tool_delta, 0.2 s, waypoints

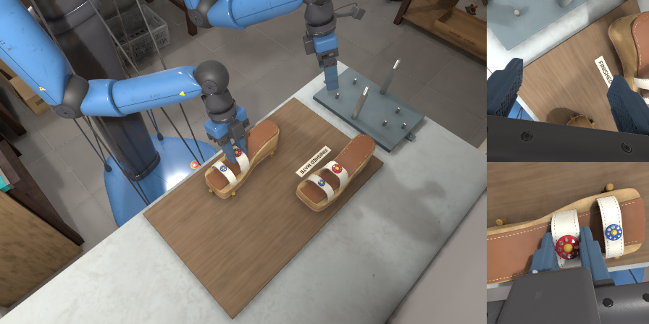R -13 719 464, 23 94 -24, -73 0 -69, 27. L 223 617 647, 30 94 -16, 3 -18 -98, 94. Camera 809, 0 85 52, 100 -1 0

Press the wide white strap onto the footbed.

R497500510500499500473 L501501502500500500500
